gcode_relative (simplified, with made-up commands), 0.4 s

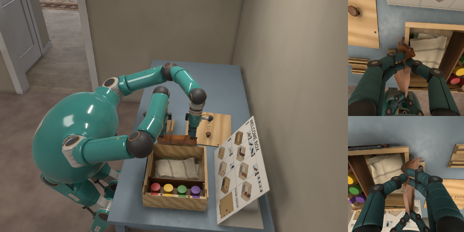R 399 0 168, 3 -1 -100, -8 100 -2, 0, tips 0 -6 143, 12 7 145, -12 7 145. L 542 15 170, -3 0 -100, 9 -100 0, 0, tips 0 7 142, 12 -9 144, -12 -8 144. Base. Camera 565 -968 1090, -9 77 -63, 99 14 4

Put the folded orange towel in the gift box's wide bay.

T1 G91 G1 X8.6 Y-34.8 Z-18.0
T2 G91 G1 X9.2 Y-35.6 Z-17.4
